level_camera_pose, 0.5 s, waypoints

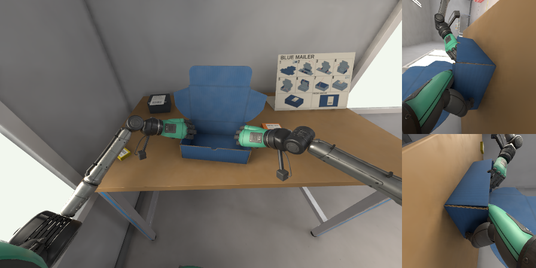R 173 393 406, 13 71 69, -98 -3 22, 3, tips 10 39 123, 21 56 124, 3 58 125, -13 59 122, -28 61 109. L -69 385 445, 31 71 63, -95 19 25, 10, tips 13 -37 121, 21 -62 124, 4 -62 123, -13 -61 121, -28 -64 109. Base. Camera 420, -2 65 76, 100 3 0
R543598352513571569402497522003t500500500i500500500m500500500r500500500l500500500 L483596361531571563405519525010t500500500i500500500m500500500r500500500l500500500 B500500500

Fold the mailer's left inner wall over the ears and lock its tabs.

R544601352513571569402496521000t510535481i499485494m501490496r501493497l501498500 L484601361525568569403513522000t506472487i499515495m500504498r501503498
